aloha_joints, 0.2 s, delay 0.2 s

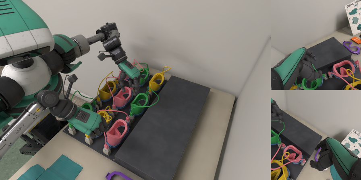R joints 99 51 -67 131 70 -83 77, 447 -47 166, -2 27 -96, 99 12 1, 26, tips 15 19 124, 15 76 125, 7 43 74, -10 40 66, -21 39 59. L joints 104 75 -70 133 78 -74 64, 464 175 173, 4 -24 -97, -100 1 -5, 26, tips 15 -18 124, 15 -75 125, 7 -43 74, -10 -40 66, -22 -39 60. Torso joints 177. Base. Camera 756 -361 740, -32 66 -67, 90 44 0
[1.821, 1.312, -1.227, 2.326, 1.356, -1.295, 1.118, 0.27, 0.015, -0.018, 0.124, 0.015, -0.075, 0.125, 0.007, -0.043, 0.074, -0.010, -0.040, 0.066, -0.022, -0.039, 0.060, 1.732, 0.886, -1.163, 2.288, 1.225, -1.449, 1.351, 0.27, 0.015, 0.019, 0.124, 0.015, 0.076, 0.125, 0.007, 0.043, 0.074, -0.010, 0.040, 0.066, -0.021, 0.039, 0.059, 0.177, 0.000, 0.000, 0.000]

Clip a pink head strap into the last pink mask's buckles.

done
